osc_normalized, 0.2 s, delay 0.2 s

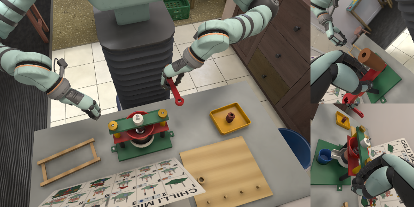R 411 -216 200, 1 -1 -100, 61 79 0, 14, tips 13 25 104, 17 52 105, 4 52 105. L 385 55 218, 1 0 -100, 0 100 0, 13, tips 13 -26 104, 17 -51 105, 3 -51 105. Base. Camera 754 -83 734, -52 11 -85, 25 97 -3

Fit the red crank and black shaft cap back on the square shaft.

[0.150, 0.118, 0.096, -0.002, 0.014, 0.205, 0.99, -0.009, -0.025, 0.013, 0.003, 0.015, 0.011, -0.002, 0.015, 0.009, 0.040, -0.291, 0.003, 0.000, 0.000, 0.000, 1.00, 0.000, 0.000, 0.000, 0.000, 0.000, 0.000, 0.000, 0.000, 0.000, 0.000, 0.000, 0.000]
